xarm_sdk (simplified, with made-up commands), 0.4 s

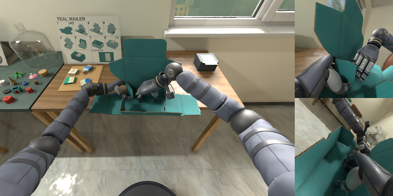R 554 0 798, 15 1 -99, 1 100 1, 52, tips 15 13 124, 21 80 125, 4 79 125, -13 80 122, -27 82 109. L 602 80 808, -25 -83 -49, -79 47 -40, 56, tips 16 -13 124, 21 -85 125, 4 -83 125, -13 -83 121, -28 -86 109. Base. Head 0 49. Camera 126 0 1300, 66 0 -75, 0 -100 0
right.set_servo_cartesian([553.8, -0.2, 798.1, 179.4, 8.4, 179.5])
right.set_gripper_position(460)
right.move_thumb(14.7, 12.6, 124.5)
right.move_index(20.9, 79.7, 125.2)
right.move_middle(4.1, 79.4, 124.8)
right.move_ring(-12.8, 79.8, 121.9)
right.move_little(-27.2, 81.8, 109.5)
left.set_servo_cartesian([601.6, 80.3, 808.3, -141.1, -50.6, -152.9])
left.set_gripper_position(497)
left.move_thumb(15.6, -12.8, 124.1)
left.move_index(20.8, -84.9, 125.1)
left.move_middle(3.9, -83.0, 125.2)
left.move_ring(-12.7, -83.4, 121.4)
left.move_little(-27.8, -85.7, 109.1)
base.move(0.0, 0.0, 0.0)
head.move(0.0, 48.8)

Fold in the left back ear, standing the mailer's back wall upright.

right.set_servo_cartesian([553.9, -1.5, 790.2, 180.0, 8.0, 179.5])
right.set_gripper_position(424)
right.move_thumb(14.8, 17.2, 124.4)
right.move_index(22.0, 79.1, 126.1)
right.move_middle(4.0, 79.5, 124.8)
right.move_ring(-12.8, 80.0, 121.9)
right.move_little(-27.1, 82.0, 109.5)
left.set_servo_cartesian([599.2, 79.5, 799.3, -141.5, -50.6, -152.8])
left.set_gripper_position(508)
left.move_thumb(14.0, -9.4, 125.0)
left.move_index(20.8, -81.7, 126.1)
left.move_middle(4.0, -83.2, 125.2)
left.move_ring(-12.7, -83.6, 121.4)
left.move_little(-27.8, -85.8, 109.1)
